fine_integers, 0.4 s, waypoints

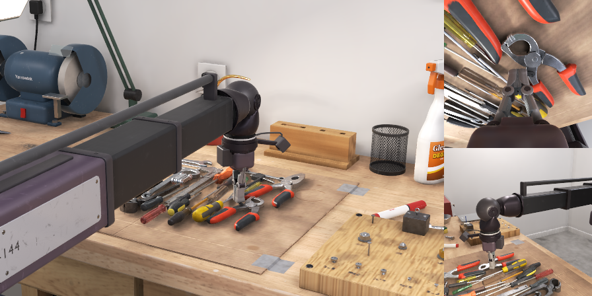R -3 844 23, 0 0 -100, 79 -61 1, 0. Camera 620 -369 558, -46 84 -30, 88 48 1
-327,84410,2278,28154,13839,39,0

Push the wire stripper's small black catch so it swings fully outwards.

-397,84318,5327,28148,13840,-10,0
